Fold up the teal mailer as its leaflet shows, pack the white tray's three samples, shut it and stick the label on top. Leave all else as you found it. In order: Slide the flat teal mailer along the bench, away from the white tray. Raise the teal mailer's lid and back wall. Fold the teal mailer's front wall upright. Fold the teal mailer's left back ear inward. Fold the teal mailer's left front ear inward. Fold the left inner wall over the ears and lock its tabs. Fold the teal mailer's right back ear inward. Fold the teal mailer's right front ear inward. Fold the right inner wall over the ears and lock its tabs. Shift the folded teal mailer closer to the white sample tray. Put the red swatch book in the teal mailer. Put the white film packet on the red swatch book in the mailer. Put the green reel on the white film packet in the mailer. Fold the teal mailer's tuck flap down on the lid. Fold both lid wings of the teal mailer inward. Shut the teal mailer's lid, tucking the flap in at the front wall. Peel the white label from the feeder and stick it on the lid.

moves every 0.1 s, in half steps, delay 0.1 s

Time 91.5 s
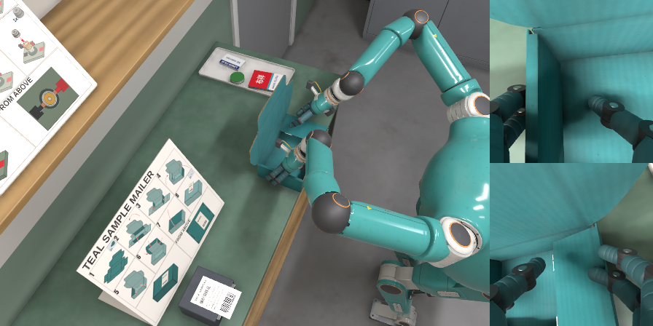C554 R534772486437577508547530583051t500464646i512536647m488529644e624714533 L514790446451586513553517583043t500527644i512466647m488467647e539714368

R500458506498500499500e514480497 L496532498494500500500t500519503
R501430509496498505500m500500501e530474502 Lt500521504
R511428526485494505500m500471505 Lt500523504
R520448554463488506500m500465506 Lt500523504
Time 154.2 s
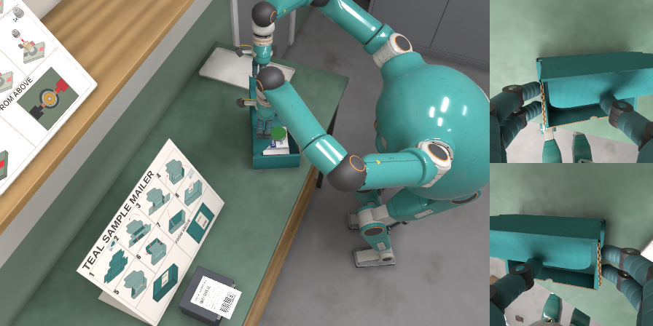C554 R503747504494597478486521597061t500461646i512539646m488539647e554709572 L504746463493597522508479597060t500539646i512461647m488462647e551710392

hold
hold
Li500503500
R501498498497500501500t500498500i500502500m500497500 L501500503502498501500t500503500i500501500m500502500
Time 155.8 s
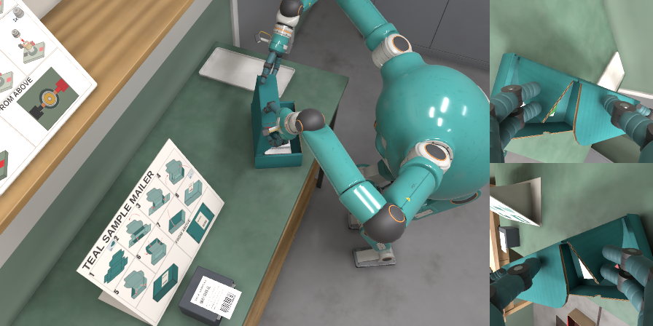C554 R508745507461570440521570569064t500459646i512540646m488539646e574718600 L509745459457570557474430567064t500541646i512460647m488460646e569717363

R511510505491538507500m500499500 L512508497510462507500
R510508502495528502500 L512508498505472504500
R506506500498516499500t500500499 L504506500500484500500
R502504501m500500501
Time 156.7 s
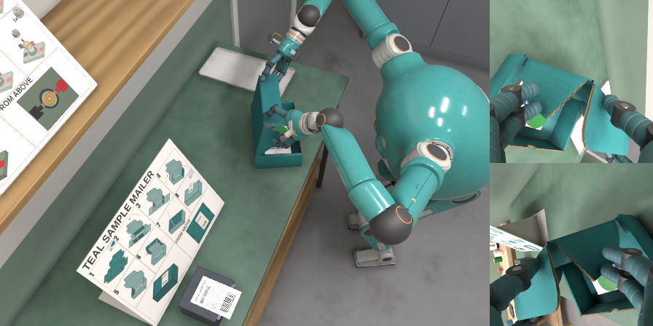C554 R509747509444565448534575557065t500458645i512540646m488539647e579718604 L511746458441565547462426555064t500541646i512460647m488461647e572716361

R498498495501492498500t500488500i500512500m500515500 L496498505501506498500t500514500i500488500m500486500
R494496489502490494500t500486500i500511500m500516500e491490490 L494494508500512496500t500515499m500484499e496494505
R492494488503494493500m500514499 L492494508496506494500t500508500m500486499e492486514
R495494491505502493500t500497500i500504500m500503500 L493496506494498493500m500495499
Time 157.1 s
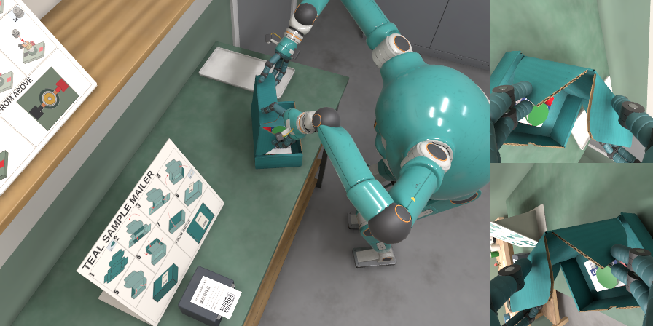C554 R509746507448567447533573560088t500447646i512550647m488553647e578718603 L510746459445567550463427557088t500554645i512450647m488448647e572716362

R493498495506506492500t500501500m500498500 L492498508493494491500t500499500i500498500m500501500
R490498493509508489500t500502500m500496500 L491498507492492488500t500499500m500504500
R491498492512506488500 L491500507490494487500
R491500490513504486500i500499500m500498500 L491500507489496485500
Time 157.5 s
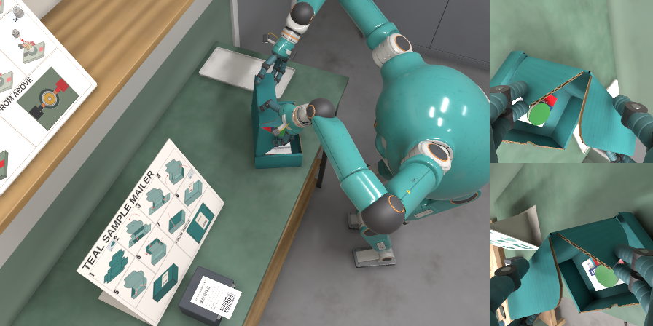C554 R507746506452575454541566563090t500446645i512554647m488553646e573714597 L508745460449575542454435560089t500553646i512447647m488447646e567712368

R492504492513502484500i500498500 L492502508487498484500i500501500
R494506493515500485500 L492506508485500483500
R495508491520492484500t500501500m500498500 L493508510482506481500
R497512488520488483500t500506501i500495501m500495501 L495510511482512481500t500497500i500502500m500503500
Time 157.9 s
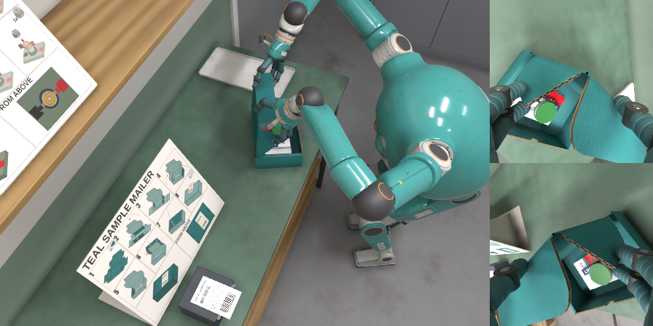C554 R506746505461584462547553570091t500445645i512554646m488552647e567710590 L507746462459585534447448567091t500555645i512446647m488448646e562709375

R496512490514490487500t500507501 L495510507488510488500t500493500i500505500m500505500
Rt500507500i500494500m500495500 L497504503t500493500m500506500
Rt500506500i500493500m500496500 Lt500494500i500506500m500506500
Rt500504500i500495500 Lt500497500m500504500
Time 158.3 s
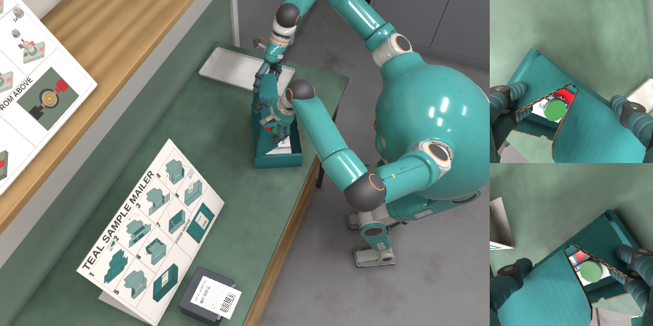C554 R506748503468589466547546575083t500450646i512552647m488548647e564710586 L507747463465589531448454572083t500550645i512447646m488452646e559709379

Rt500502500i500496500m500499500 Li500504500m500501500
Rt500501500i500497500
R501500498500500500500t500500501i500498500m500501500 L501500503500500500500t500499500
R503500493502502496500t500499500m500502500 L503500508500500496500t500500501i500503500m500499500
R508500486502500494500i500498500 L507500514498500495500
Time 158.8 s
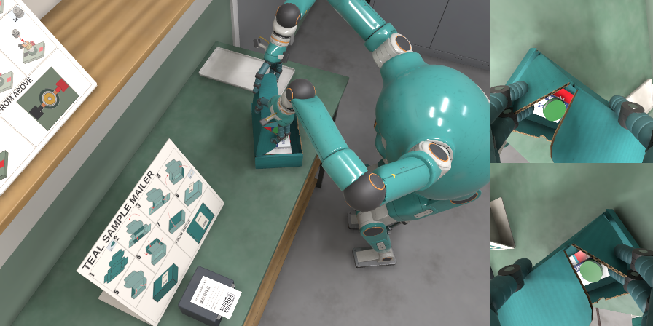C554 R506748503468589467548546575084t500449646i512553646m488548647e564710586 L507748463466589531447455572083t500550645i512447646m488452646e559709379

R509502484502498494500 L508502517498502495500t500501500
R513504486502496496500i500498501 L511504515498504495500i500503501
R516506487501492498500m500502500 L516506513499508497500
R519508491500490500500 L519508510500510500500
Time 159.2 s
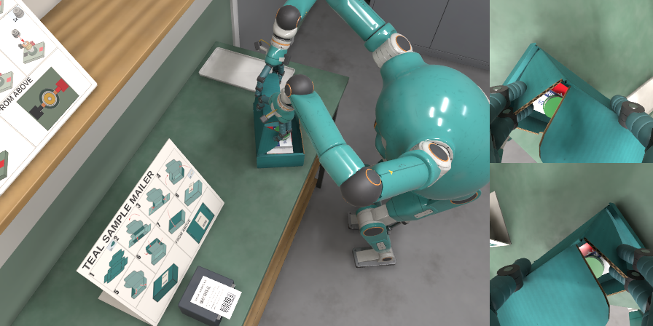C554 R508749501471590468548542577086t500448646i512555646m488549647e562709584 L509748466470590530446458573085t500551646i512445646m488452646e557708381

R522512494498490499500 L523510508502510501500m500499500
R526514496497490501500 L526514506502510501500
R527518498498490504500 L526518505503510503500
R522516499498492504500 L524516504
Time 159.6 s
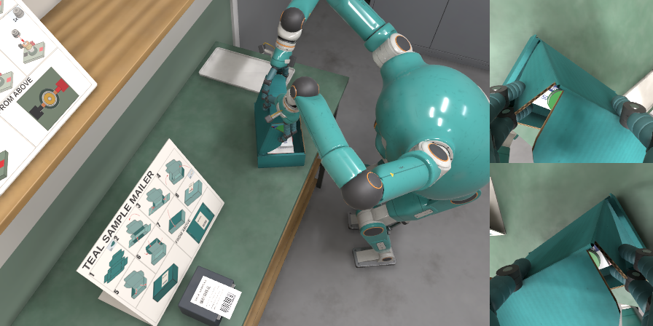C554 R513751500473590465542544580089t500447645i512556646m488550647e563710587 L514751467470590533453456576087t500552645i512444646m488450646e558710379

R514510497 L514510502502504501500
Rt500502500i500494500m500500499
hold
R501502498
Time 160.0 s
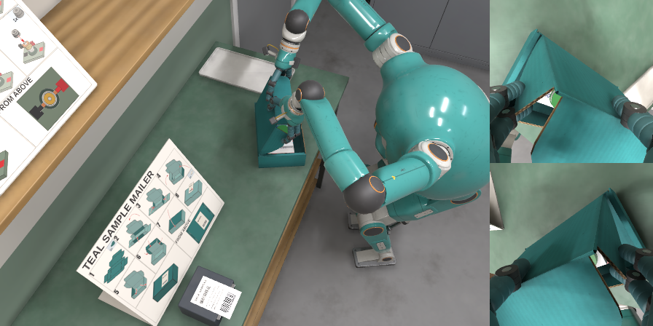C554 R515752500473589464540544580088t500447645i512556646m488549647e564711588 L516752467470589534454455577088t500552645i512444646m488450646e559710378

R503504499499500502500m500501500 L503504503499502502500
R507510499500500506500i500495501 L507510503500502504500
R513516499501498509500t500501500m500502500e511496509 L512516503499502508500e507496494
R513518499501498509500 L512520503499502508500e507496494
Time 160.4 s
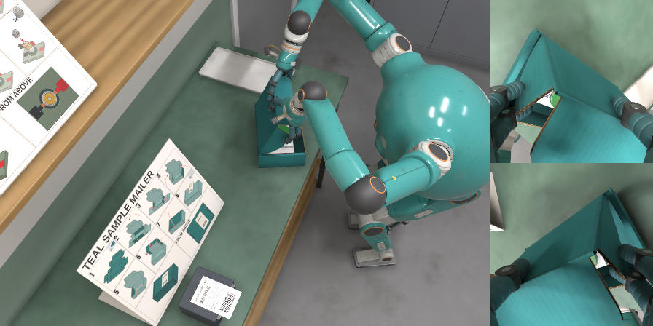C554 R516753500470588464539546580088t500447645i512556646m488549647e565711589 L517753467467588534455454577088t500552645i512444646m488450646e559710377

R511520500500500511500 L510520502501502509500
R507522499500500511500 L507522503501502509500
R504522500500500511500i500496501 L506524502500500511500
R504522500501498509500 L506524502500500511500
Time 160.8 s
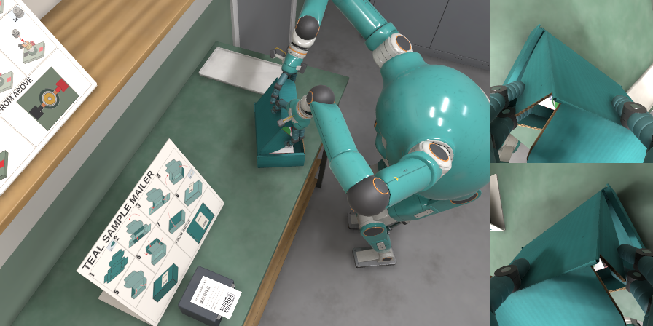C554 R518757500462585464535549580089t500447645i512555646m488550647e567711591 L519757467460585533459451577087t500552645i512444646m488451646e561710376

R503520499499498508500 L504522500501502509500
R500520500498500510500 L502522501501502509500
R500522500500500511500i500496501m500499500 L500524500501500509500
R500522500500500511500 L500524500499500508500
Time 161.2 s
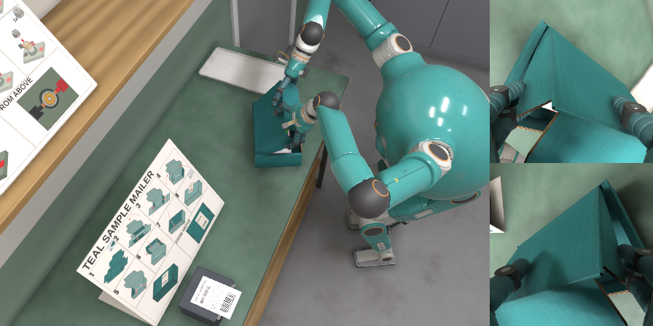C554 R519761500457583464532551580089t500447645i512555646m488551647e568712593 L520760468455583533463448577087t500552645i512445646m488451646e561711375

R498522499500500511500 L498522499500500511500
R496520498500500511500m500499500 L496522500500502511500
R494518498499500508500 L496520500499500508500
L497512501500500504500
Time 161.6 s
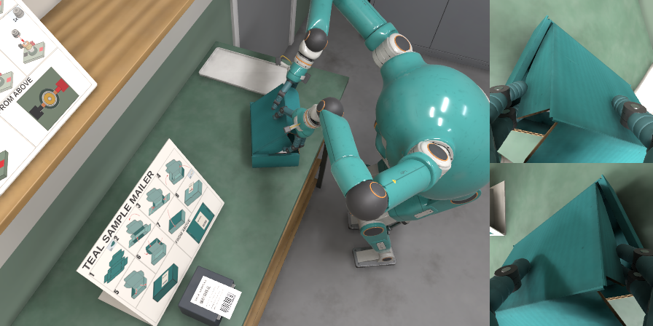C554 R519765500451579464528554580088t500447645i512554647m488550647e568714593 L519764467449579533467446578087t500552645i512447647m488451646e560712374

hold
hold
R501498503506502496500i500498500 L501500498493498495500i500502500
R504498506511504494500i500499500 L504500495488496493500t500499500i500501500
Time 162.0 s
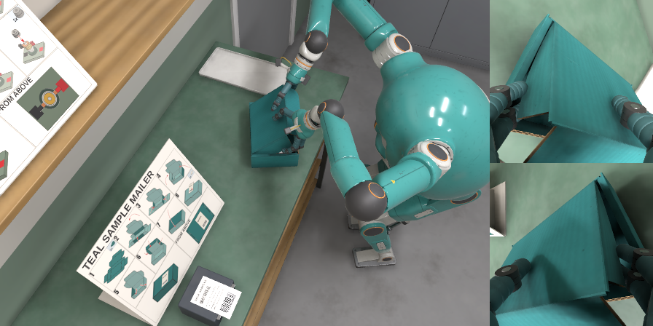C554 R518766500451579464528554580088t500447645i512554647m488550646e568715594 L519765467448579533467446577086t500552645i512447647m488450646e560713374

R506498507511502494500t500499500i500501500m500501500 L505498493488498493500t500500501i500499500
R508498508511502494500t500499500i500502500m500502500 L506500492490498493500t500501500i500498500m500498500
R506498507511502494500t500498500i500503500m500503500 L506500492490498493500t500501500i500496500m500496500e502484512
R502498505509504495500t500498500i500504500m500503500 L505500493492498494500t500502500i500495500m500495500
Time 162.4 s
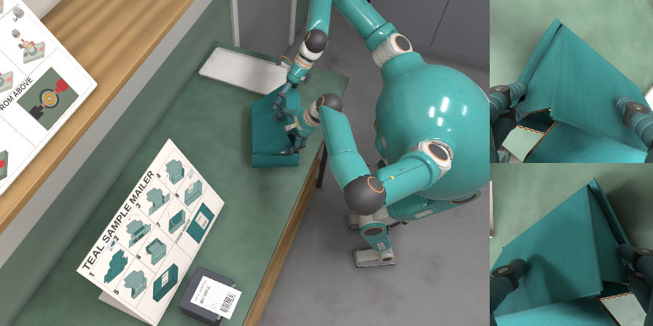C554 R520765502453584471532546583094t500443645i512556647m488553646e566713591 L520765466451583525463454580092t500556645i512446647m488450646e559711377

R502498505506502496500t500493501i500508500m500510500 L502502496493498495500t500507500i500491500m500489500
R501500503i500505500m500510500 L501502498t500507501i500494500
Rt500494501m500507500
Rt500499500m500501500 Lt500503500
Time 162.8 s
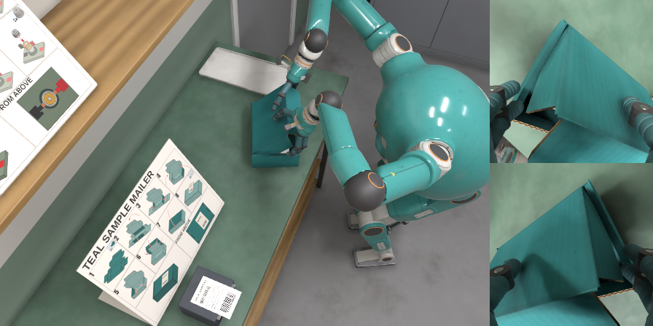C554 R520765502455586475534543584109t500436645i512562647m488562647e566712590 L521765465453586522461458582108t500564645i512438647m488439647e559709379

Rt500501500
Lt500500499
R499498502t500504500i500496500m500496500 Lt500499500
R496484516t500501500i500490500m500490500e515494511
R489468532500496500500t500508501i500495501m500495501e529494523
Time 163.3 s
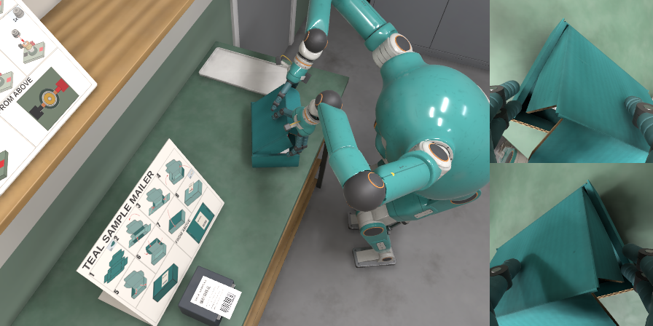C554 R519764504455586475534542584103t500438645i512558647m488559647e567711591 L521765465453586522461458582110t500566645i512438647m488438646e559709379

R473448538497480501500t500519501i500488501m500488501 Lt500498501
R453436534496462500500t500532500i500481501m500481501
R426448506495444502500t500499499i500498499m500497499 Lt500497501
R408472470495432502500t500492499
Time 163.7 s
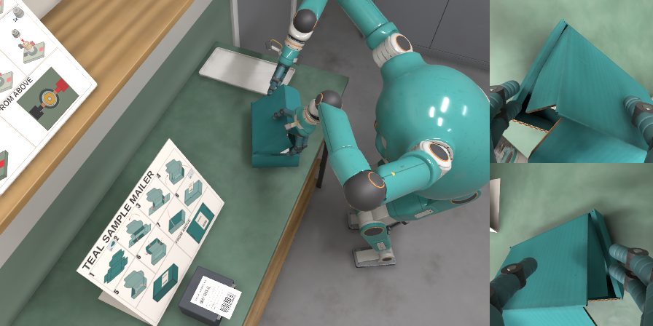C554 R510753509463585462512545589066t500460647i512543648m488544648e570713595 L521765465453586522461458582109t500565646i512438647m488438646e559709379

R413502439492428503500
R432526424492430503500t500496499 Lt500497500
R452542413492432503500
R465552409494436504500e424544413
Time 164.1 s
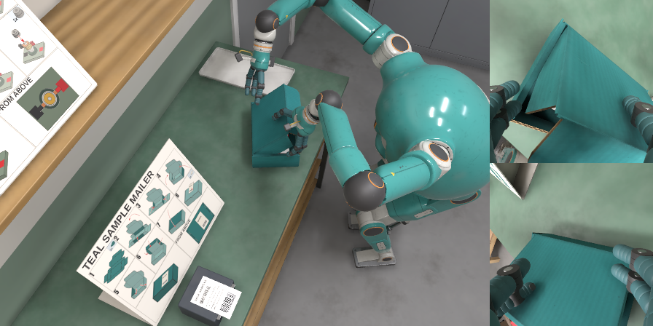C554 R496757493487582444467549580087t500447646i512552646m488551646e553721581 L521765465453586522461458582108t500564645i512438647m488438646e559709379

R476558423494448504500e443544428
R488560445495464502500e461542449 Lt500497500
R503556473497482501500e482534481
R512548492499494502500e498518506
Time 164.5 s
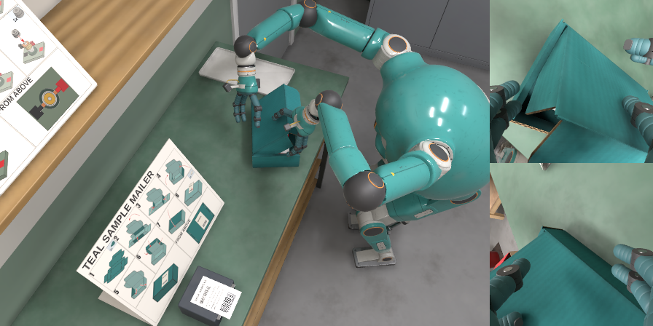C554 R493768481503580440446552566087t500447645i512552646m488552646e545728570 L521765465453586522461458582108t500563645i512438647m488438646e559709379

R522528500e509506521
R528512501 L501498498t500498501
R519502501 L500482494491504501500
L501462487485506500500
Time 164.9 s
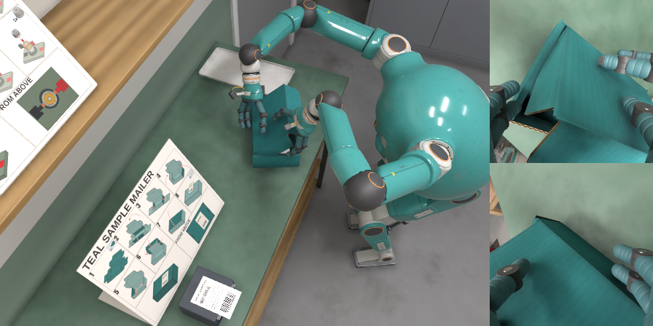C554 R498773480503580440445551566087t500447645i512552646m488552646e545731572 L521764465453586521461458582107t500563645i512438647m488438646e559708379

L511450485478510500500e502488512
L521446485474512500500t500501500e498488514
L531448487471512501500t500502500e494486524
L541452491469512502500e495478533
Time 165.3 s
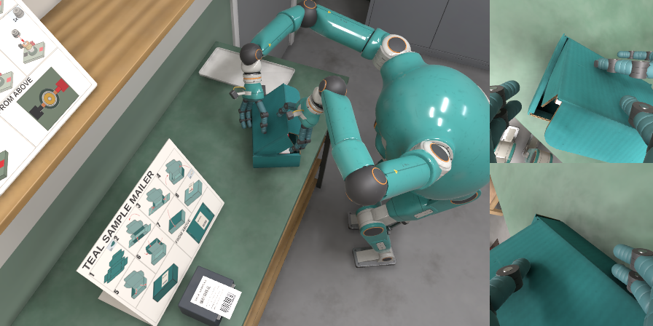C554 R498773481503580440445551566088t500447645i512552646m488552646e545731573 L524754461454588510468473591106t500562646i512438647m488438646e560706381

L552468496461516501500
L561484504458518502500
L556506517467514501500
L545522528478508500500
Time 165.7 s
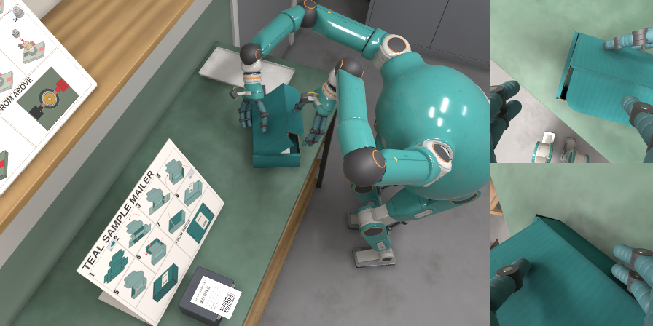C554 R498773481503580440445551566088t500447645i512552646m488552646e545731573 L535748461453588492479498598108t500563646i512438647m488438646e559700390

R501502498 L523536527489504500500
L501540522
L484538513
L472534504
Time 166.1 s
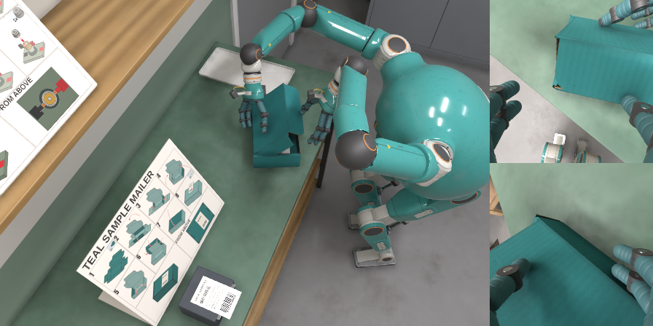C554 R498773481503580440445551566088t500447645i512552646m488552646e545731573 L539755466453587487482505598108t500563646i512438647m488438646e555698400

R500502500 L468532499e487518499
R500502500502498501500 L468532499t500500499e490514498
R503504499507494505500t500499500 L480530500
R505506498512490507500 L496528500
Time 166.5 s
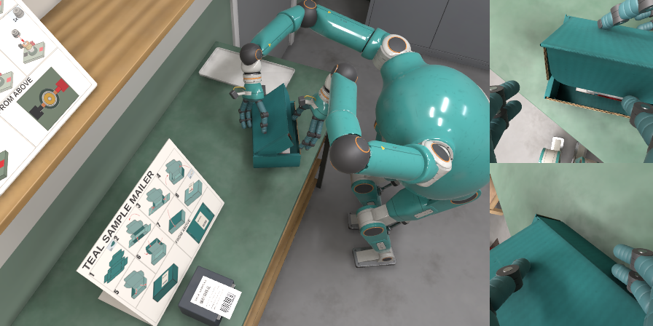C554 R498773481503581441443550566088t500446645i512552646m488552646e545730572 L533763466453587487482505598108t500563645i512438647m488438646e552702400

R508506497514488508500 L504526500
R508508497512490507500 L505528498
R508508497512492507500 L504526500
R508508497511492509500 L503524499t500500501
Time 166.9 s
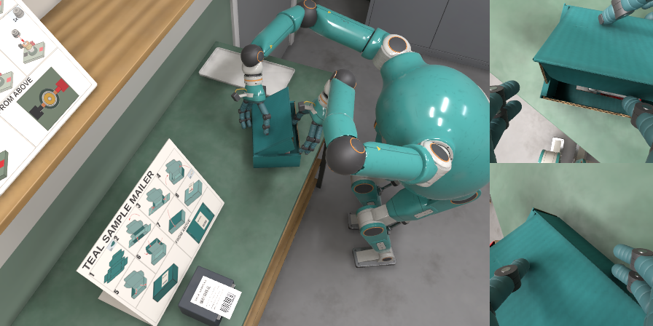C554 R499774480502585448437542566088t500446645i512552646m488552646e544728570 L534768466453587487482505598108t500563645i512438647m488438646e550705401

R508510497511492509500 L503522499
R508510497512492507500t500500501 L502520501
R506510496512494507500 L504514502
R506510496512494507500 L507510499
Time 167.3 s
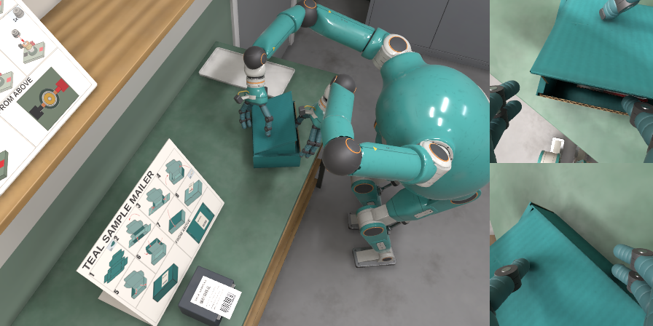C554 R499774480500588453433535565088t500446645i512552646m488552646e544727569 L534772466453587487482505598108t500563646i512438647m488438646e549706402

R505510498508496506500 L505506498
hold
R503508499504498502500
hold
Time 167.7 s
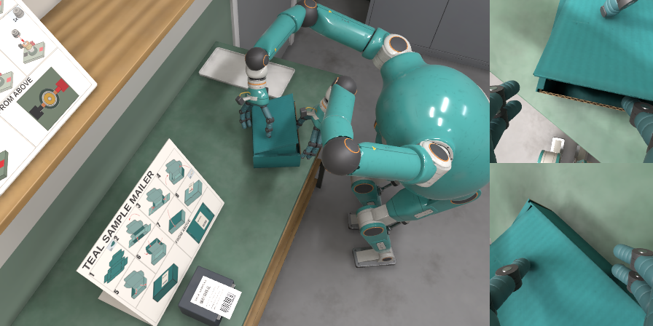C554 R500775480499590456431531565088t500446646i512552646m488552646e544726567 L536773466453587487482505598108t500563646i512438647m488438646e549707402

R500500500500500500500
hold
hold
hold
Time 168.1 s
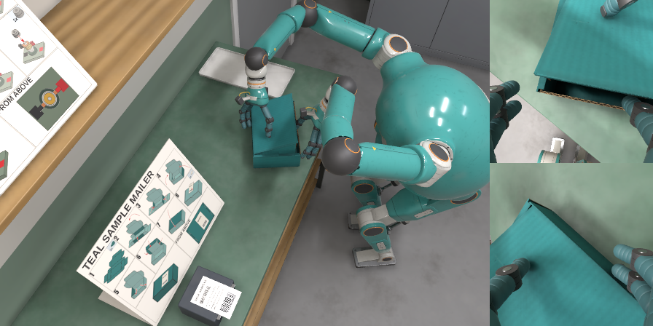C554 R500774480499590456431532566088t500446646i512552646m488552646e544726567 L535773466453587487482505598108t500563646i512438647m488438646e549707402

R500500500500500500500t500500499
Lt500500499
hold
hold
Rm500501500 L502500501t500498500m500501500
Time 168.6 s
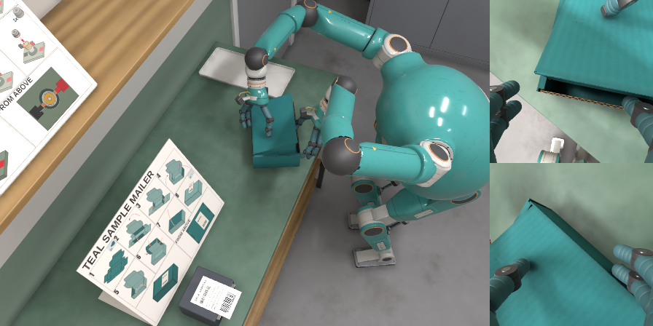C554 R500774480499590455432532566088t500446645i512552646m488552646e544726567 L535773466453587487482505598108t500564645i512438647m488438646e549707402

Rt500498500i500502500m500502500 L516498498t500490501i500509500m500510500
R500502500502500501500 L531492494t500487501i500512500m500513500
R503508497510496507500t500497500 L534478475i500511500m500513500
R509516493519494510500 L528464455t500493500i500504500m500505500
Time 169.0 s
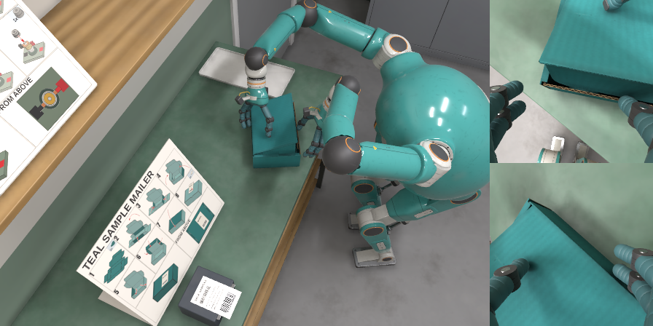C554 R500774480499590456432532566090t500445645i512553646m488553646e544726567 L539772465453587487482505598094t500557646i512445647m488446646e549705402

R510520491522494509500 L518452438t500496500i500505500m500505500
R506516492523496508500t500500501 L502448429499506497500t500496500i500505500m500503500
R502514494521498507500 L471454431499520497500t500500501i500506500m500507500e553514394
R500512494519498506500t500500501 L439464433501534498500t500501500i500502500m500501500e556536389
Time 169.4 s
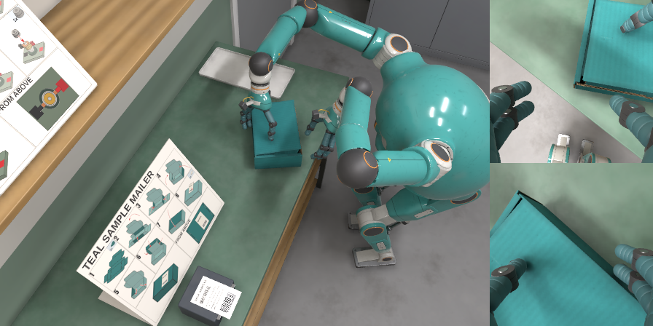C554 R501777479495595468427518566093t500443645i512553646m488553646e543723563 L542763454453587488483505599080t500549646i512452647m488453646e557703388

R500512494518500503500t500501501 L418472437501542498500t500497500i500504500m500504500e553548401
R500510496514500502500 L408476440500546500500t500485499i500511500m500510500e551548415
R499508497 L408478441500548500500t500498500i500502500m500501500e545544434
R496502500499502502500t500501500 L413478444500544500500i500497500m500496500e537532455
